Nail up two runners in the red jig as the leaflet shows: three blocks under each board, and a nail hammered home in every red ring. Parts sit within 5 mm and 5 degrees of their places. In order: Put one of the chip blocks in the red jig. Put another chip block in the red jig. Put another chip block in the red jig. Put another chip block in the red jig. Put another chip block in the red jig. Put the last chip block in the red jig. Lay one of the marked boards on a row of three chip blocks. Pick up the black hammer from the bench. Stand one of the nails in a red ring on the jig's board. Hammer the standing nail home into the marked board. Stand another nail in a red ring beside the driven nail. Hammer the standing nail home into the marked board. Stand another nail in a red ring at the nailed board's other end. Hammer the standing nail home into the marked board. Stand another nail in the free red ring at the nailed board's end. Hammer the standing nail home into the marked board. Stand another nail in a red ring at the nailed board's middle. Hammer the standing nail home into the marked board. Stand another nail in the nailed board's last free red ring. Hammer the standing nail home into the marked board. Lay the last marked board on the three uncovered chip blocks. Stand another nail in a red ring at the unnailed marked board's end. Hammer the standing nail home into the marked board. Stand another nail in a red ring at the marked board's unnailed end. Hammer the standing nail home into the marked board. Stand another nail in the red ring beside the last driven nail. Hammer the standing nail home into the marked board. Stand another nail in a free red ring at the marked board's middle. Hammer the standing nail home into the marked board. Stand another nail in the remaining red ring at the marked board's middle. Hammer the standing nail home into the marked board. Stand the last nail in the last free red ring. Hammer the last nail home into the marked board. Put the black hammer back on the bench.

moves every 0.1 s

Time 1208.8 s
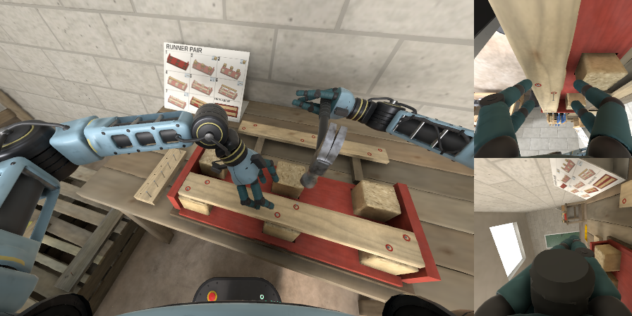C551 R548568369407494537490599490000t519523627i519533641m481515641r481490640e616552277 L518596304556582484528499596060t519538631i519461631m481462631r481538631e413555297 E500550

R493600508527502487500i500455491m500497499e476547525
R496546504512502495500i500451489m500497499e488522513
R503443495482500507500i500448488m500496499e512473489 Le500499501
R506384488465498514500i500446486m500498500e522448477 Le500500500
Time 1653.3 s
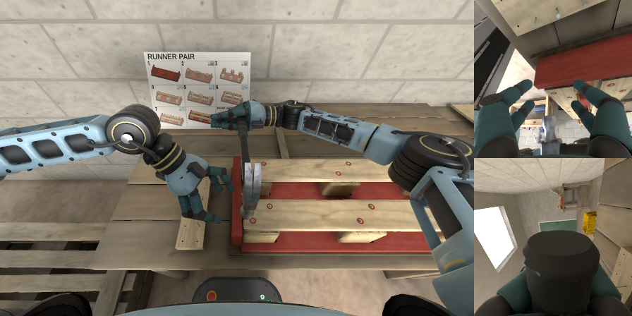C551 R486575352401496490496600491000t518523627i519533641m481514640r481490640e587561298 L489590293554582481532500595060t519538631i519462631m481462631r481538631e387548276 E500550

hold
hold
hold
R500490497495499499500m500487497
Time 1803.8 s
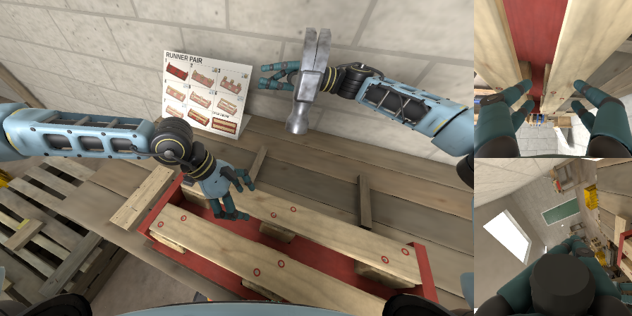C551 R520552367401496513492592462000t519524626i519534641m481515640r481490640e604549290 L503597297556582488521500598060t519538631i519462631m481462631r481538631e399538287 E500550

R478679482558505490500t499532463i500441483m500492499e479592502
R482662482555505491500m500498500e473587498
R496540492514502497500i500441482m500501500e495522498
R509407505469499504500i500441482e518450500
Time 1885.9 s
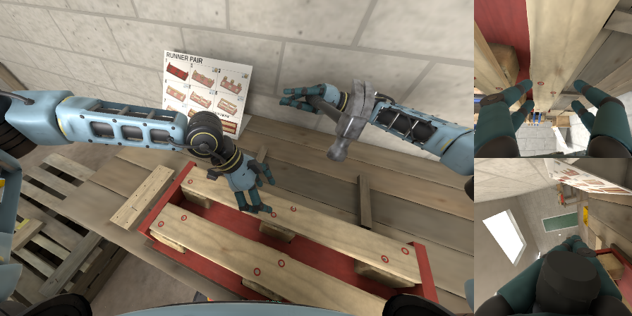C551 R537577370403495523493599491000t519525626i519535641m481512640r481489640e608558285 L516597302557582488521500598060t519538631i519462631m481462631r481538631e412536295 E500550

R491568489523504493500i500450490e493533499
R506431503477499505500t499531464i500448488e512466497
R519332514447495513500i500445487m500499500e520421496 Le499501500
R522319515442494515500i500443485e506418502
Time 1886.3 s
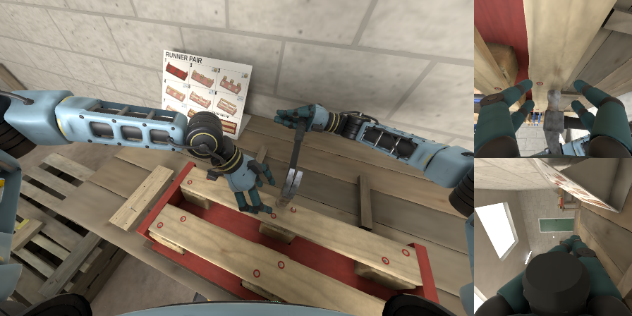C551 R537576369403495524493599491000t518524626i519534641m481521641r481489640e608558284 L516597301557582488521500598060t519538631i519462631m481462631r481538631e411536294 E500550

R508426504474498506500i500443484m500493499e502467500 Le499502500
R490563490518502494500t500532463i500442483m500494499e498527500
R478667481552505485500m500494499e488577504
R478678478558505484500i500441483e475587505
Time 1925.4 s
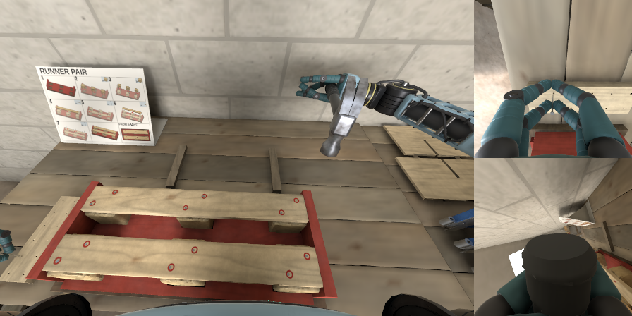C551 R550560372406499534488595470000t519523627i519533641m481507638r481490640e615550278 L350620270505600500503500600000t519504631i519491631m481491631r481508631e381551203 E500550

Rm500495499
Rm500492499
hold
Rm500492498
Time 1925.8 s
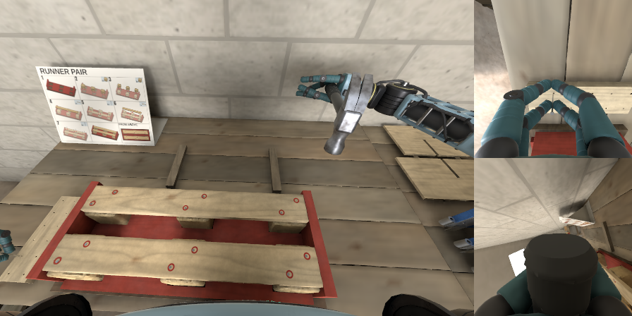C551 R550560372406499534488595470000t519523627i519533641m481511640r481490640e615550278 L350620270505600500503500600000t519504631i519491631m481491631r481508631e381551203 E500550

Rm500493499 L500500499
Rm500494499 L501501499
L501502500
hold
Rt499532464
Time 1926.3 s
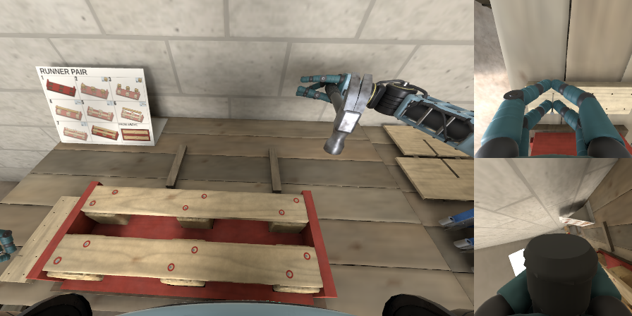C551 R550560372406499534488595470000t519523627i519533641m481514641r481490640e615550278 L350621271505600500503500600000t519504631i519491631m481491631r481508631e381551203 E500550

hold
Rm500490498
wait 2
Rt500532464m500489497
Rm500488497
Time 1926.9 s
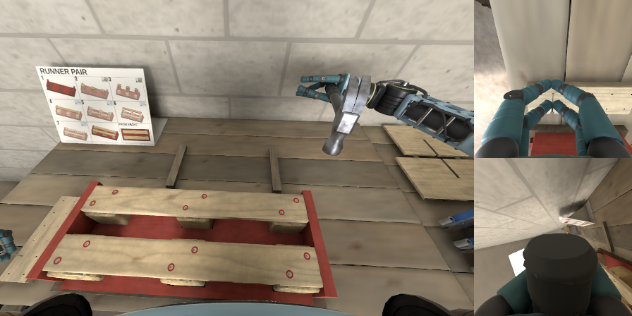C551 R550560372406499534488595470000t518523627i519533641m481513640r481490640e615550278 L350621271505600500503500600000t519504631i519491631m481491631r481508631e381551203 E500550

Rm500488497
Rm500488497
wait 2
L500500499
L500501499
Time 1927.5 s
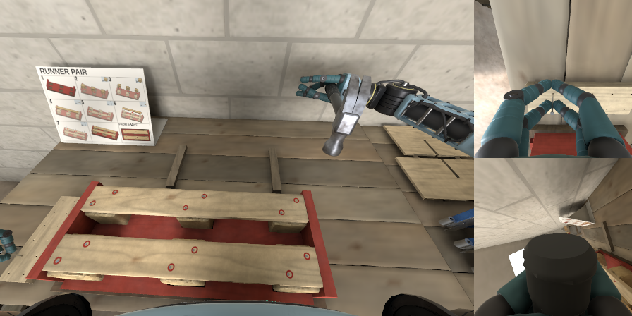C551 R550560372406499534488595470000t518523627i519533641m481509639r481490640e615550278 L350621271505600500503500600000t519504631i519491631m481491631r481508631e381551203 E500550

Rt501532464 L500502499
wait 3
Rm500491498
Rt500532464
hold
Rm500491498
hold
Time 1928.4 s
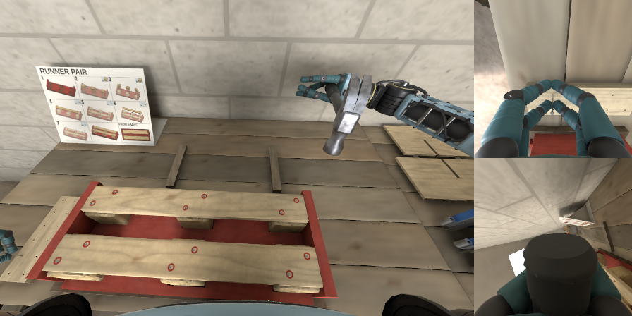C551 R550560372406499534488595470000t519523627i519533641m481511640r481490640e615550278 L350621271505600500503500600000t519504631i519491631m481491631r481508631e381551203 E500550

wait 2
L500500499
L500501499
hold
L500502499
hold
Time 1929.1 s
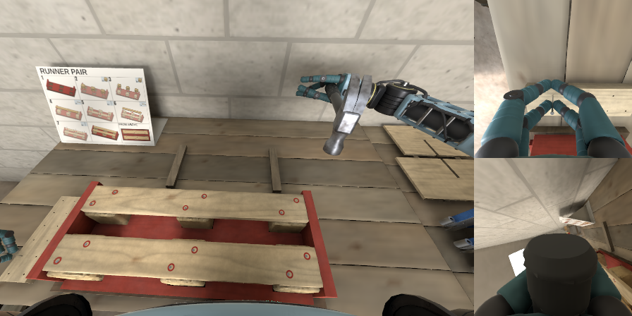C551 R550560372406499534488595470000t519523627i519533641m481511640r481490640e615550278 L350622271505600500503500600000t519504631i519491631m481491631r481508631e381551204 E500550

Rt499532464m500488497
hold
L501499498
hold
hold
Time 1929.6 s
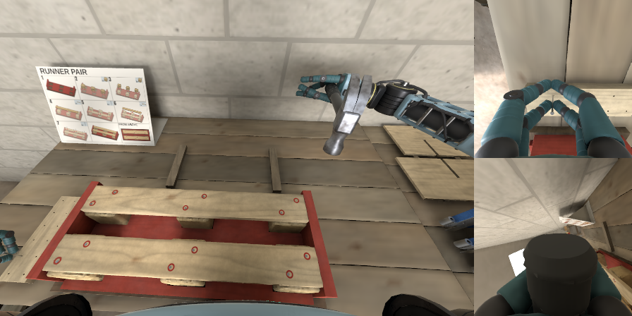C551 R550560372406499534488595470000t518523627i519533641m481509639r481490640e615550278 L350622271505600500503500600000t519504631i519491631m481491631r481508631e381551203 E500550

Rt500532464
hold
Rm500491498
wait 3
Rm500490497
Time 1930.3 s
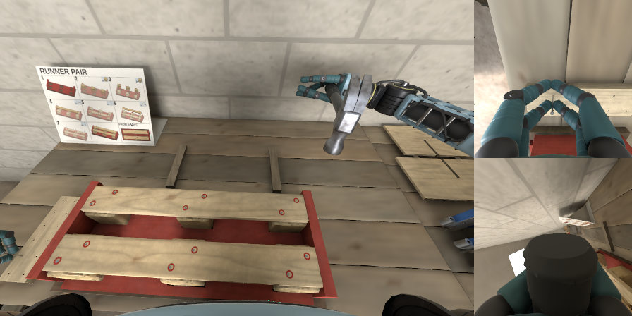C551 R550560372406499534488595470000t518523627i519533641m481511640r481490640e615550278 L350622271505600500503500600000t519504631i519491631m481491631r481508631e381551203 E500550

L500500499
Rt501532464m500490497 L500502499
Rm500490497 L500504499
Rm500492498 L500507499
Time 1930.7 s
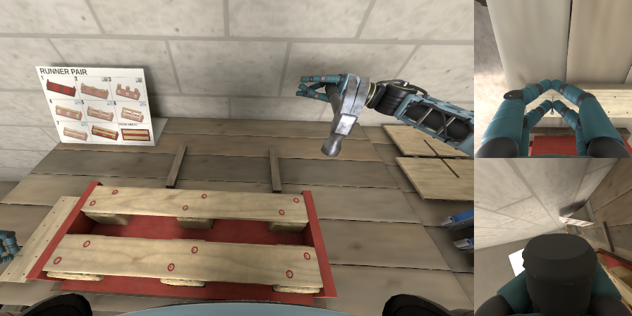C551 R550560372406499535488595470000t519523627i519533641m481507638r481490640e615550278 L350623271505600500503500600000t519504631i519491631m481491631r481508631e381551204 E500550

L500508499t500499499m500502499
Lt500503500i500499500m500499500r500501500
Rt500532464 Lt500508500i500496500m500495500r500505500
Rm500493499 Lt500509500i500495500m500494500r500507500
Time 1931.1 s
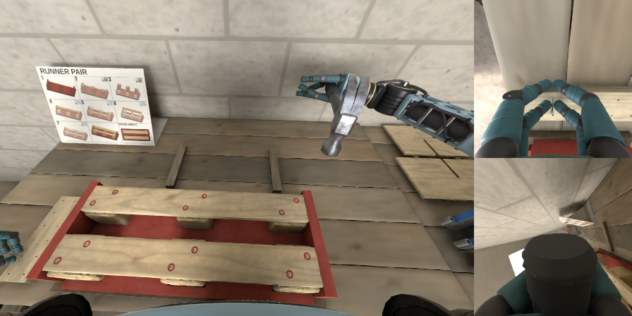C551 R550560372406499535488595470000t519523627i519533641m481508639r481490640e615550278 L350625271505600500503500600004t519509631i519489631m481489631r481510631e381551204 E500550

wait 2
Lm500499500
Rm500490498 Li500499500
Rm500489497
hold
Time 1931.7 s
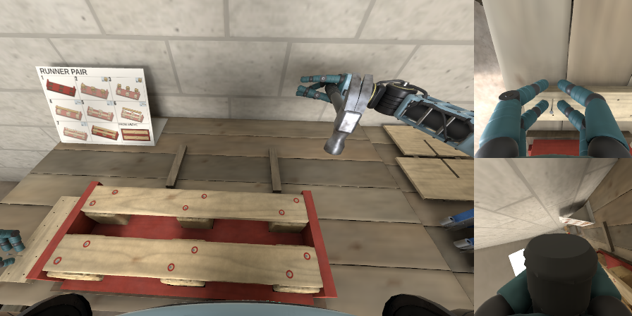C551 R550560372406499534488595470000t519523627i519533641m481513640r481490640e615550278 L350625271505600500503500600012t519514631i519486631m481485631r481515631e381551204 E500550

Rm500488497
hold
hold
Rt499532464
hold
Rm500491498
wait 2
Rt500532464 L500500499500500497500
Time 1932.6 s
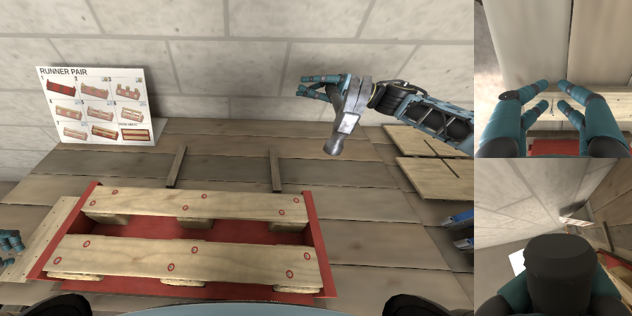C551 R550560372406499534488595470000t518523627i519533641m481511640r481490640e615550278 L350625271505600500503500600012t519514631i519485631m481485631r481515631e381551204 E500550

L499501499500500493500
L498502499500500486500
L498503499499500481500e493509519
L498504499499500478500
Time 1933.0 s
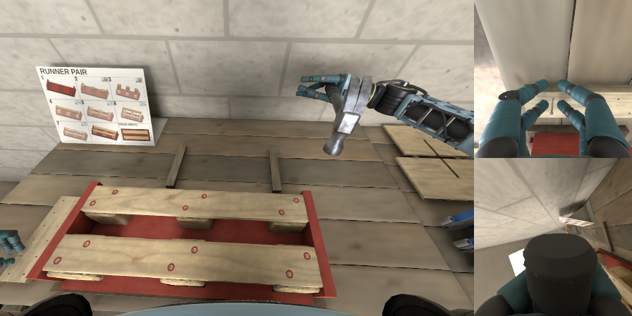C551 R550560372406499534488595470000t518523627i519533641m481511640r481490640e615550278 L350626271519598499503500600012t519514631i519485631m481485631r481515631e379552208 E500550

L498505499499500477500
L498506498499500479500
L498506498499500482500
Rt501532464 L499504499500500488500
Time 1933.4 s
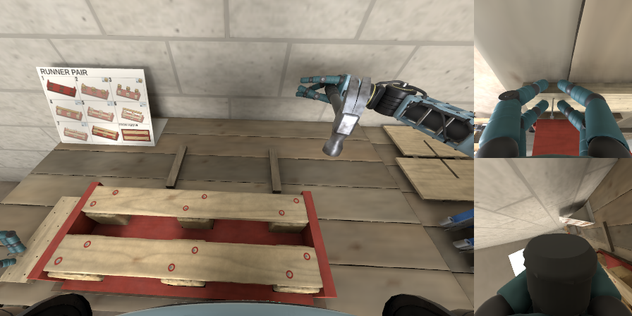C551 R550561372406499535488595470000t518523627i519533641m481511640r481490640e615550278 L350628270544590498503500600013t519514631i519485631m481485631r481515631e376555218 E500550

hold
hold
hold
hold
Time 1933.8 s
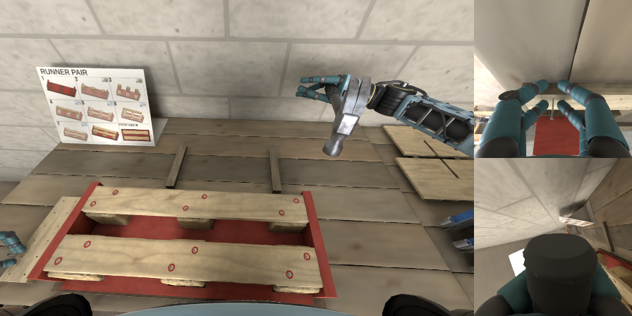C551 R550561372406499534488595470000t519523627i519533641m481511640r481490640e615550278 L350629270549587499503500600013t519514631i519485631m481485631r481515631e375555221 E500550

Rm500489497
Rt500532464
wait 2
Rm500491498
L501500499
hold
Rm500492498
hold
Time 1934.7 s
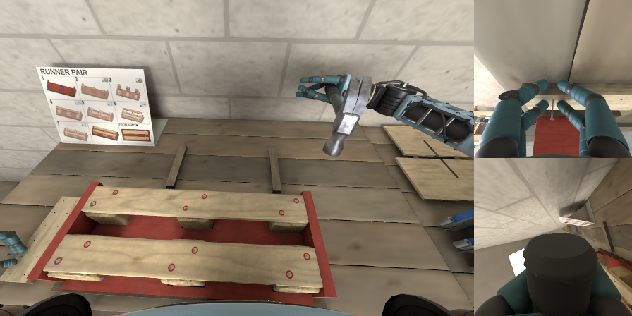C551 R550561372406499534488595470000t519523627i519533641m481509639r481490640e615550278 L350629270549587499503500600013t519514631i519485631m481485631r481515631e375555221 E500550

hold
Rm500492498
Rt499532464
Rm500493499
hold
L501499498500500499500
L501500498499500496500
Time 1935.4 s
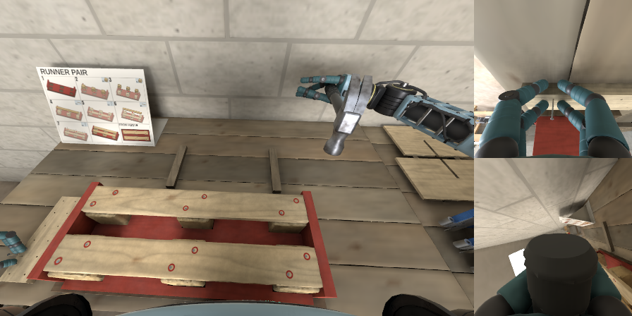C551 R550561372406499534488595470000t518523627i519533641m481514640r481490640e615550278 L350629270549587499503500600013t519514631i519485631m481485631r481515631e375555221 E500550

Rt500532464 L501500499499500495500
hold
hold
Rm500487497
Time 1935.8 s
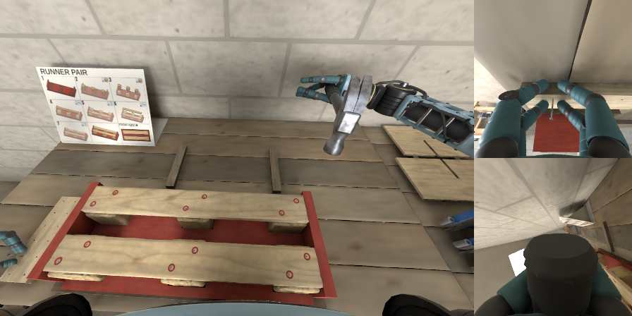C551 R550561372406499535488595470000t518523627i519533641m481514640r481490640e615550278 L350629270553585498503500600013t519514631i519485631m481485631r481515631e375555223 E500550

Lt500495500i500505500m500505500r500495500
Lt500494500
Lt500494500i500505500m500505500r500495500
Lt500494500i500505500m500505500r500495500
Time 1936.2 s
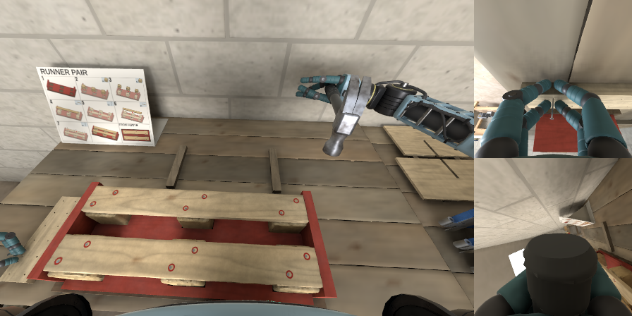C551 R550561372406499534488595470000t518523627i519533641m481510640r481490640e615550278 L350629270553585498503500600002t519508631i519490631m481490631r481510631e374555224 E500550

Rt501532464 Li500505500m500505500r500495500
Li500505500m500505500r500495500
Lt500498499i500502499m500502499r500498499
Li500502498
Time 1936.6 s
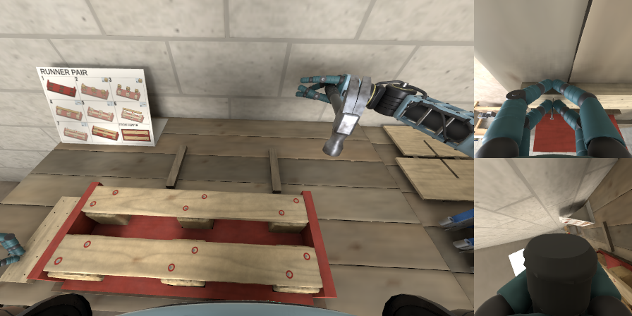C551 R550561372406499534488595470000t519523627i519533641m481510639r481490640e615550278 L350629270553585498503500600000t519506632i519492632m481492632r481508632e374555224 E500550

Lm500502498
Rt500532464
Lt500499499
hold
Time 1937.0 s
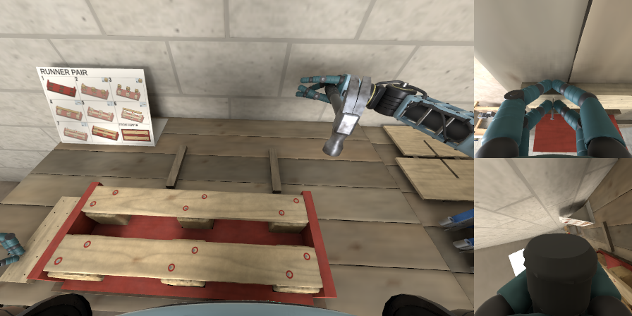C551 R550561372406499534488595470000t519523627i519533641m481510639r481490640e615550278 L350629270553585498503500600000t519506631i519492631m481492631r481508631e374555224 E500550

hold
Rm500492498
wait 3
Rm500493498 L500496498
L500493498
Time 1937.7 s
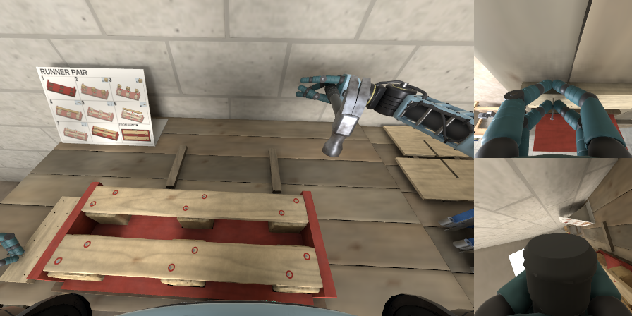C551 R550561372406499534488595470000t519523627i519533641m481509639r481490640e615550278 L350628270553585498503501600000t519506631i519492631m481492631r481508631e375555223 E500550

Rt499532464 L500487498
Rm500491498 L500481499
L501473502
L503465506
